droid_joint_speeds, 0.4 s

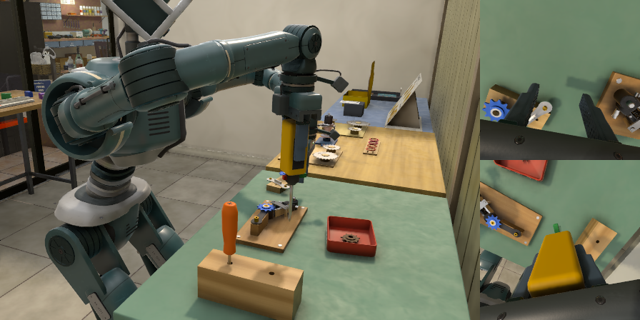R joints 114 30 -94 90 -69 97 21, 464 -112 273, 0 1 -100, 66 -76 -1, 42. L joints 104 64 -115 113 91 -76 49, 412 292 74, 0 -1 -100, 2 -100 1, 57. Torso joints 347. Base. Camera 629 -897 516, -32 89 -32, 94 34 2

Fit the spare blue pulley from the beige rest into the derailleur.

[0.00, 0.00, 0.00, 0.00, 0.00, 0.00, 0.00, 0.71, 0.07, 0.77, 0.00, 0.30, -0.17, -0.20, -0.37, 0.48, 0.001, 0.000, 0.000, 0.000]
